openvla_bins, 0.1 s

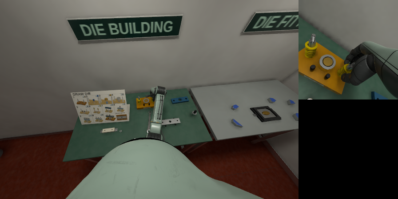R 38 -15 978, -3 61 79, -14 -79 60, 31, tips 19 30 149, 31 80 150, 8 80 149, -14 52 67. Base. Head -6 52. Camera 846, 0 -61 -79

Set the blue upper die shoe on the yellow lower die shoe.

128 127 126 128 128 128 67 128 128 128 128 128 128 128 128 129 128 128 130 128 128 128 128 128
